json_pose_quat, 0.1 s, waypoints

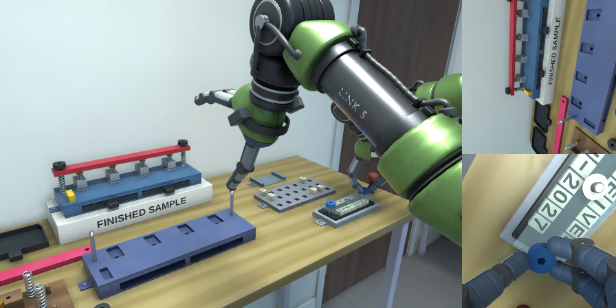R 571 -291 56, 1 0 -100, 74 67 1, 14, tips 0 -16 144, 12 15 146, -12 15 146. L 519 220 290, 83 0 -55, -55 0 -83, 126, tips 0 75 145, 12 -74 147, -12 -74 147. Base. Camera 42 534 471, 77 -54 -34, -57 -82 2
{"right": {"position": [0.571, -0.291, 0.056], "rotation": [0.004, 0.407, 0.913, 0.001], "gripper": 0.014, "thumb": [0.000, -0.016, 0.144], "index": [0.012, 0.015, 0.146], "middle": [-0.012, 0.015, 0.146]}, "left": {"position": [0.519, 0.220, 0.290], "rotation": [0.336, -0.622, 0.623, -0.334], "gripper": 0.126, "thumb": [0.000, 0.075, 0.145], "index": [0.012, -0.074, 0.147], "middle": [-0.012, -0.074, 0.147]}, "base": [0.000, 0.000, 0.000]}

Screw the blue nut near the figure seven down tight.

{"right": {"rotation": [-0.001, 0.588, 0.809, -0.001], "gripper": 0.000, "thumb": [0.000, -0.005, 0.141], "index": [0.012, 0.008, 0.144], "middle": [-0.012, 0.008, 0.144]}, "left": {"position": [0.519, 0.221, 0.290]}}
